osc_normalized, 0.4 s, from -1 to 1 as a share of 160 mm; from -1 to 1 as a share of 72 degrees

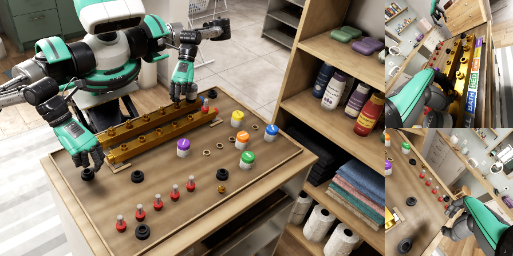R 580 -299 1023, 0 0 -100, 94 35 0, 28, tips 15 25 124, 24 68 125, 6 68 126, -10 40 66, -21 39 59. L 396 119 959, 5 -6 -100, -65 76 -8, 7, tips 15 -36 123, 23 -58 125, 5 -58 124, -10 -43 56, -22 -42 51. Base. Camera 1216 -487 1707, -57 49 -66, 60 80 6

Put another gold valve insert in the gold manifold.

[0.000, 0.000, 0.000, 0.000, 0.000, 0.000, 0.43, 0.000, 0.000, 0.000, 0.000, 0.000, 0.000, 0.000, 0.000, 0.000, 0.000, 0.000, 0.000, 0.000, 0.000, 0.000, 0.020, 0.004, 0.018, 0.000, 0.000, 0.000, 1.00, 0.000, 0.000, 0.000, 0.000, 0.000, 0.000, 0.000, 0.000, 0.000, 0.000, 0.000, 0.000, 0.000, 0.000, 0.000, 0.000, 0.000, 0.000]
